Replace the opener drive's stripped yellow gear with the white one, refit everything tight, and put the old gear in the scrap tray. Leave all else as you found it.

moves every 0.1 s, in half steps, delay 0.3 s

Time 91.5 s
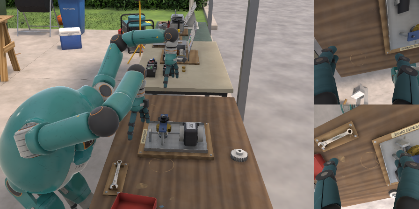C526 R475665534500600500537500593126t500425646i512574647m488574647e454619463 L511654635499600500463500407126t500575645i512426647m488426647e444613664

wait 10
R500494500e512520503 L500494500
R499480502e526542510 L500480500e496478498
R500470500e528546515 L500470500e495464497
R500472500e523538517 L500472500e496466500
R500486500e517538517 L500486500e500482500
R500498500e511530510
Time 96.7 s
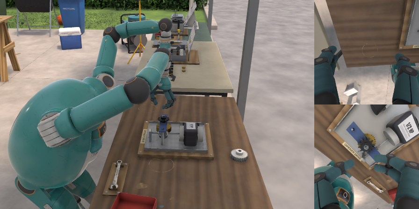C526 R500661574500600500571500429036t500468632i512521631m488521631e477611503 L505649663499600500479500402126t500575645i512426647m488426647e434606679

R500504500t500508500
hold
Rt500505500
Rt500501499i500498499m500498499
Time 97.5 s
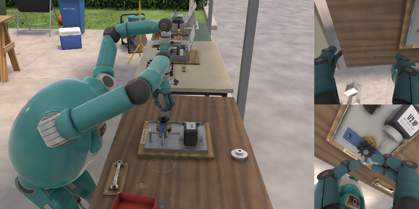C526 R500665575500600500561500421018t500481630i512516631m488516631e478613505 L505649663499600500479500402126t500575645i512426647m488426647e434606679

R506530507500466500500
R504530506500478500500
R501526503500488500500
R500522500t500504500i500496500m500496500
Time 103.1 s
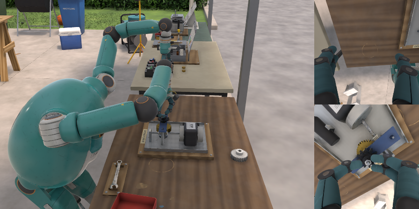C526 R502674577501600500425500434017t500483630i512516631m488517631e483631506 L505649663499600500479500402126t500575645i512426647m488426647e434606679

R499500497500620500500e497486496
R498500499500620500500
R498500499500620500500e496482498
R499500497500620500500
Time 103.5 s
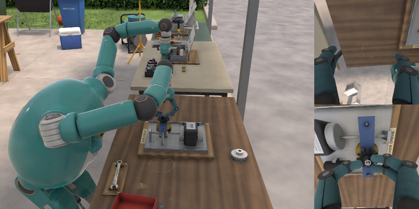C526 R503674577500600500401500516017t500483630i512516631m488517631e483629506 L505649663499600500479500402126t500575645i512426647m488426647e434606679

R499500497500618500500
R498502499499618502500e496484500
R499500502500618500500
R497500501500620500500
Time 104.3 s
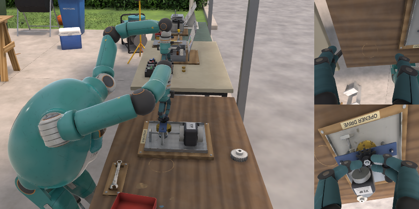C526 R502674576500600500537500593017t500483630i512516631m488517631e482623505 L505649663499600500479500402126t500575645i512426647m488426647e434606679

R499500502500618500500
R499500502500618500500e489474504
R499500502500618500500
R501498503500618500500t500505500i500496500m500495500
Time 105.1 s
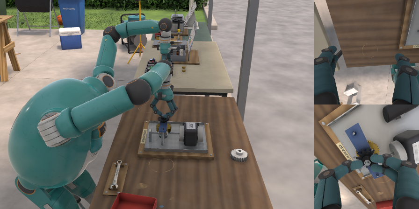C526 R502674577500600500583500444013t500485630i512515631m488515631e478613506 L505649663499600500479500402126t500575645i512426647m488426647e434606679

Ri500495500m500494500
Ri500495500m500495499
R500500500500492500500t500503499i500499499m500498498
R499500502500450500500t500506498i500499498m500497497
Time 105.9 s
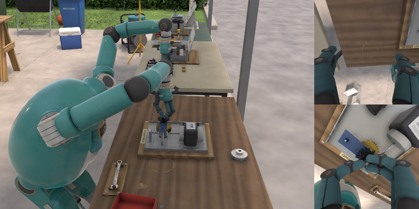C526 R502674577501600500572500431002t500488629i512508631m488507631e477611506 L505649663499600500479500402126t500575645i512426647m488426647e434606679

R501500498500382500500t500505497m500495497
R501500498500382500500
R501500498500384500500e508520497
R501500498500382500500
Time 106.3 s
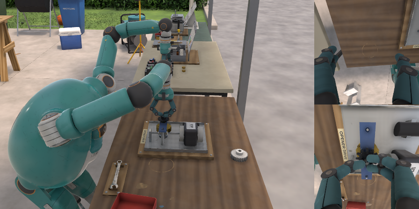C526 R502674577500600500599500511002t500488629i512508631m488507631e479616505 L505649663499600500479500402126t500575645i512426647m488426647e434606679

R501500498500382500500
R503500499499384502500e504518500
R503500499499384502500
R503500499500382500500
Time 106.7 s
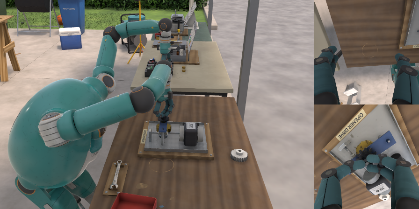C526 R502674577500600500555500584002t500488629i512508631m488507631e481621505 L505649663499600500479500402126t500575645i512426647m488426647e434606679

R503500499500382500500e503512499
R504500500500384500500
R504500500500384500500
R504500502502382501500e503510504
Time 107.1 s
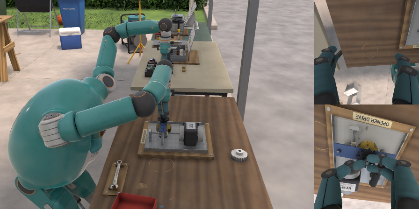C526 R502674576500600500470500596002t500488629i512508631m488507631e482625505 L505649663499600500479500402126t500575645i512426647m488426647e434606679

R504500502500382500500
R502500501501382498500
R502500501500382500500
R501500503500384500500t500504498i500494496m500496498e501508503
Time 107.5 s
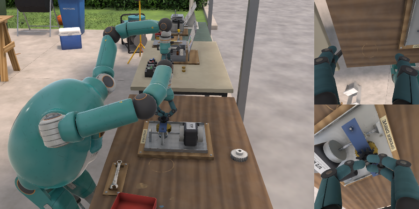C526 R502674577499600499408500538002t500489629i512508631m488507631e483628506 L505649663499600500479500402126t500575645i512426647m488426647e434606679

R501500503502382501500t500503498i500495497m500497498
R501500503502382501500t500501499i500498499m500499499
R501500503500392500500t500499500i500501500m500501500e501508503
R502500501501432498500t500497500i500502500m500502500
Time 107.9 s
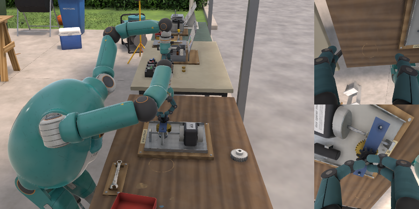C526 R502674577500600499412500453002t500489629i512508631m488507631e483630506 L505649663499600500479500402126t500575645i512426647m488426647e434606679

R502502501500474500500t500496500i500503500m500504500
R500502500500496500500t500495500i500504500m500505500
Ri500506499m500509500
R501500498m500509500
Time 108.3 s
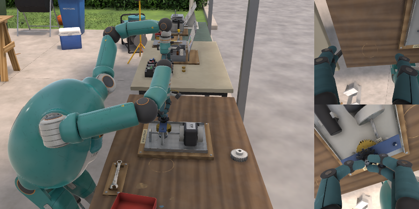C526 R502674577501600500457500410005t500487629i512510631m488508631e484632507 L505649663499600500479500402126t500575645i512426647m488426647e434606679

Rm500504500
R500500500500522500500i500501500
R500500500500566500500m500499500
R502500501500598500500e497486501
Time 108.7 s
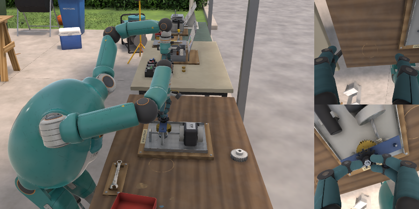C526 R502674577501600500457500410016t500483629i512516630m488517631e484632507 L505649663499600500479500402126t500575645i512426647m488426647e434606679

R503500499500612500500
R501500498500614500500
R499502497499614502500e498490499
R499500497500612500500
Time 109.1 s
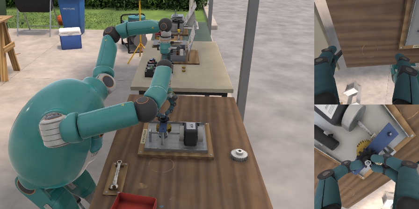C526 R503674577501600500417500444016t500483629i512516630m488516631e484631507 L505648663499600500479500402126t500575645i512426647m488426647e434606679

R498500499500612500500
R498500499500614500500e497488496
R501500498500614500500
R501498498500614500500e496484498
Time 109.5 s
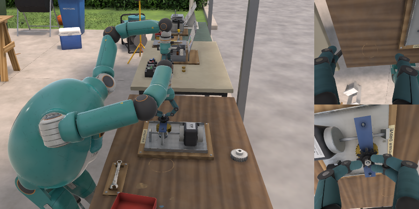C526 R502674577500600500403500525016t500483629i512516630m488516631e483629506 L505649663499600500479500402126t500575645i512426647m488426647e434606679

R498500499500612500500
R498500499500612500500e495484496
R497500501500614500500
R497500501499614502500
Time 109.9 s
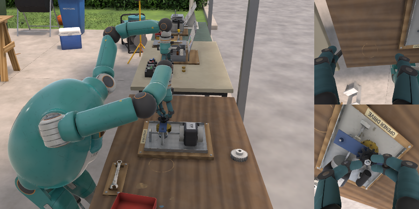C526 R502674576500600500455500589016t500483629i512516630m488516631e482626505 L505649663499600500479500402126t500575645i512426647m488426647e434606679

R498500499500612500500e495482497
R500500500500612500500
R499500502500614500500e493480501
R499502502500614500500
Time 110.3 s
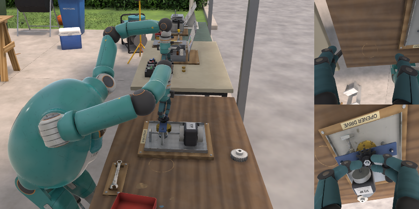C526 R502674576499600500538500593016t500483629i512516630m488516631e482623505 L505649663499600500479500402126t500575645i512426647m488426647e434606679

R499500502500614500500e491478500
R499500502500612500500
R499500502500612500500e489476504
R499500502500612500500
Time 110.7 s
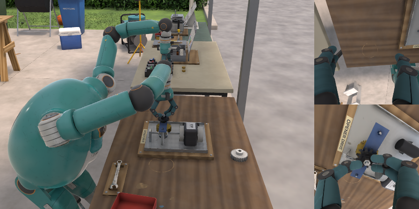C526 R502674577500600500594500533016t500483629i512516630m488516631e480619505 L505649663499600500479500402126t500575645i512426647m488426647e434606679

R501500503500612500500
R502500501500612500500t500505500i500495500m500495500e488474507
R502500501500614500500
R500498500500592500500i500495500m500495500
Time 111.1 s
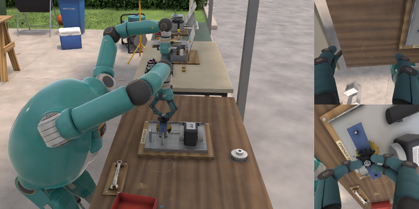C526 R502674577500600500587500451016t500483629i512516630m488516631e478614506 L505649663499600500479500402126t500575645i512426647m488426647e434606679

R500500500500548500500t500503500i500495500m500495500
R500500500500514500500t500503500i500495500m500495500
Rt500501500i500495500m500495500
Rt500498500i500495500m500498500
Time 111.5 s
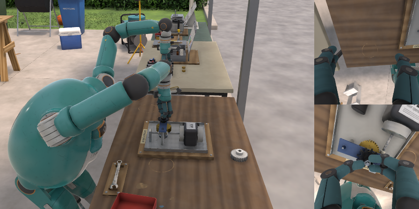C526 R502674577501600500533500406007t500487629i512511631m488511631e476609507 L505649663499600500479500402126t500575645i512426647m488426647e434606679

R502502501t500501499i500499499m500499499
R502502501500494500500t500504498i500499498m500498498
R499502502500456500500t500506497i500498497m500497497e503506499
R500500500500414500500t500504498
R500500500500394500500t500504498i500495498m500495498
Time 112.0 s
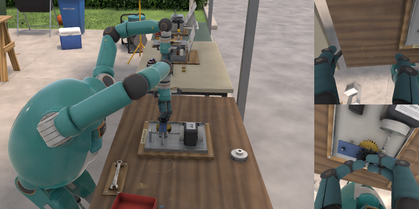C526 R502674577500600500531500405003t500487629i512507631m488508631e476609507 L505649663499600500479500402126t500575645i512426647m488426647e434606679

R501500498500388500500e512524493
R501500498500386500500
R501500498500388500500i500496498m500495497e508518493
R501502498500388500500
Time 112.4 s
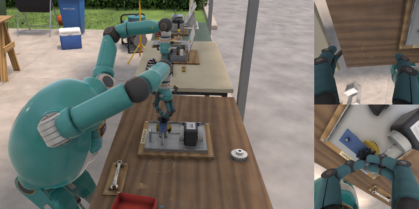C526 R502674577500600500575500434002t500489629i512508630m488509631e477613506 L505649663499600500479500402126t500575645i512426647m488426647e434606679

R501502498500386500500
R501500498500386500500e508520497
R501500498500388500500
R503502499500386500500
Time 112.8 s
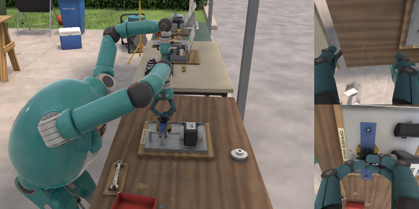C526 R502674577500600500599500512002t500489629i512507631m488508631e479617505 L505649663499600500479500402126t500575645i512426647m488426647e434606679

R503502499499388502500e504516500
R503500499499386502500
R503500499500386500500
R504500500502386501500e504516500
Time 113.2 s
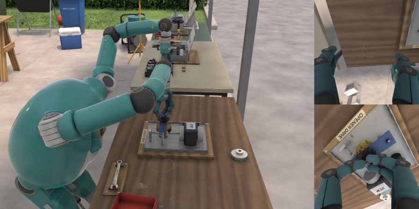C526 R502674577500600500556500583002t500489629i512507631m488508631e481622505 L505649663499600500479500402126t500575645i512426647m488426647e434606679

R504500500500386500500
R504500502500388500500
R504500502500388500500e502512501
R504500502500388500500
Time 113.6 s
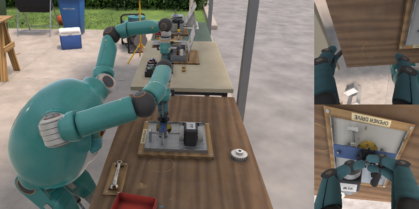C526 R502674576499600500474500597002t500489629i512508631m488508631e482625505 L505649663499600500479500402126t500575645i512426647m488426647e434606679

R504500502501386498500
R503500504500386500500e501508503
R501500503500388500500
R501502503500388500500
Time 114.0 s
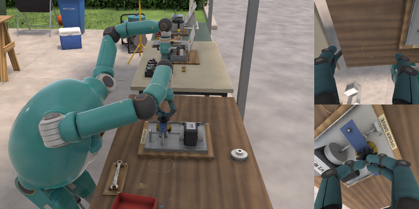C526 R502674577500600499411500545002t500489629i512508631m488508631e483628506 L505649663499600500479500402126t500575645i512426647m488426647e434606679

R501502503500386500500t500503499m500496498e501508503
R499502502500386500500t500501500i500498499m500498499
R499502502502392501500t500499500i500501500m500501500
R499502502502430501500t500498500i500502500m500502500
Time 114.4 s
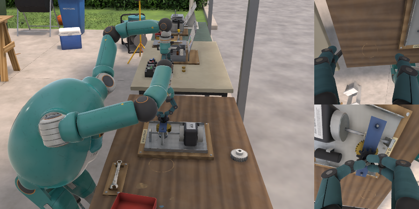C526 R502674577500600499407500463002t500489629i512508631m488509631e483631506 L505649663499600500479500402126t500575645i512426647m488426647e434605679

R500502500500474500500t500496500i500504500m500504500
R500500500t500495500i500505500m500505500
Rt500495500i500507500m500507500
R500500500500500500500t500497501i500505500
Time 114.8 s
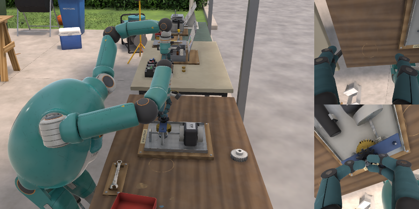C526 R502674577500600500454500411003t500488629i512509631m488509631e484633507 L505649663499600500479500402126t500575645i512426647m488426647e434606679

Rm500503500
R500500500500516500500
R500500500500560500500e498492499
R503500499500596500500
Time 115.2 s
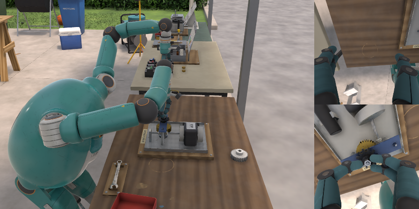C526 R502674577500600500456500410015t500483629i512515631m488516631e484633507 L505649663499600500479500402126t500575645i512426647m488426647e434606679

R503500499500608500500e497486496
R501500498500610500500m500499500
R499500497500612500500
R499502497500612500500
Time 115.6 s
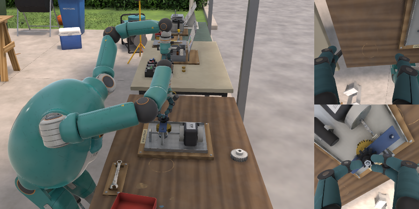C526 R502674577500600500425500434017t500483630i512516631m488516631e484632507 L505649663499600500479500402126t500575645i512426647m488426647e434606679

R500500500500610500500e496484498
R500500500500610500500
R499498497499612502500
R498498499499612502500
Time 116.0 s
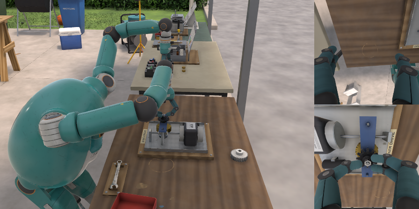C526 R502674577500600500401500511016t500483630i512516631m488516631e483630506 L505649663499600500479500402126t500575645i512426647m488426647e434606679

R500500500500612500500e496484498
R498502499500610500500
R496500498500610500500
R498502499500612500500e495480497
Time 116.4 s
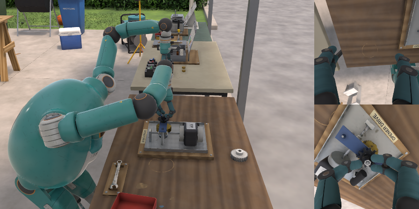C526 R502674576499600500442500581016t500483630i512516631m488516631e483627505 L505649663499600500479500402126t500575645i512426647m488426647e434606679

R500500500500612500500
R500500500500610500500
R497500501499610502500
R499500502500610500500e492478503
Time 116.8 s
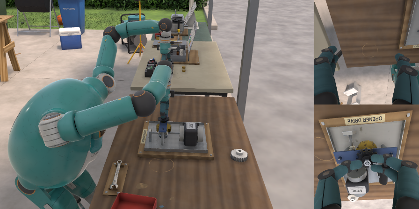C526 R502674576500600500520500598016t500483630i512516631m488516631e482623505 L505649663499600500479500402126t500575645i512426647m488426647e434606679

R499500502500610500500
R499500502500612500500
R499500502500612500500e491478505
R499500502500610500500
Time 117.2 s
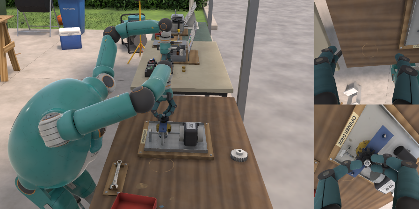C526 R502674577500600500586500551016t500483630i512516631m488516631e480620505 L505649663499600500479500402126t500575645i512426647m488426647e434606679

R500500500500610500500
R502500501500610500500t500505500i500494500m500495500e489476506
R502500501500612500500
R501500503500594500500t500505500m500495500
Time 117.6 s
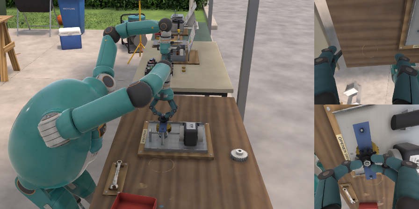C526 R502674577500600501596500470016t500483630i512516631m488516631e479615505 L505649663499600500479500402126t500575645i512426647m488426647e434606679

R499500502500550500500t500501500i500494500m500495500
Rt500498500i500494500m500495500
Ri500494499m500499499
Rt500501499i500499499m500499499
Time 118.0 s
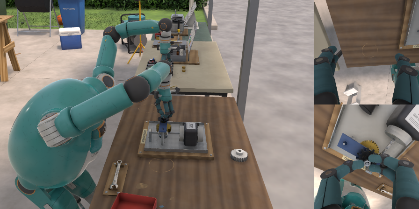C526 R502674577501600500547500412007t500487630i512511631m488511631e476611507 L505649663499600500479500402126t500575645i512426647m488426647e434606679

R500500500499482502500t500504498i500499498m500498498e499500502
R500500500500440500500t500505498i500499498
R498500499500406500500t500503499
R498500499500392500500t500502499e511522494
